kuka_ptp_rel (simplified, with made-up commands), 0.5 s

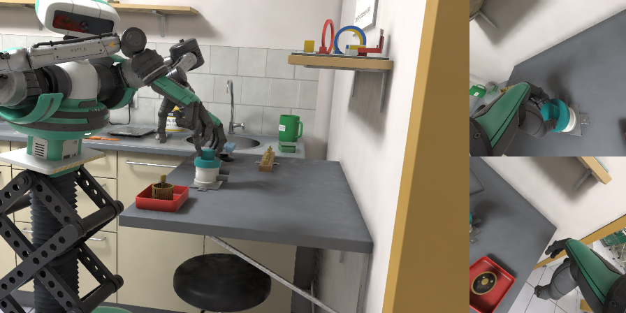R joints 120 72 -97 106 88 -67 22, 533 -286 180, 0 1 -100, 97 26 1, 70, tips 15 4 124, 24 89 126, 6 89 125, -10 40 66, -22 39 59. L joints 120 10 -107 96 79 -94 119, 498 -15 99, 0 0 -100, -80 -59 0, 31, tips 15 -25 124, 21 -71 125, 3 -72 126, -12 -66 122, -28 -68 109. Torso joints 239. Base. Camera 893 -1155 348, -26 94 -21, 96 28 6

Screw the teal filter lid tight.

R: PTP_REL {A1 -0.34, A2 0.18, A3 -0.20, A4 0.07, A5 -0.13, A6 0.39, A7 -0.08}
R: GRIP(69.7)
L: PTP_REL {A1 -3.09, A2 19.42, A3 1.27, A4 11.15, A5 -2.87, A6 33.86, A7 -56.73}
L: GRIP(16.9)
L: SET_thumb({thumb_x -1.2, thumb_y 9.4, thumb_z 4.3})
L: SET_index({index_x 0.3, index_y -5.7, index_z 1.6})
L: SET_middle({middle_x 0.0, middle_y -3.8, middle_z 0.9})
SET_torso({t1 2.4})
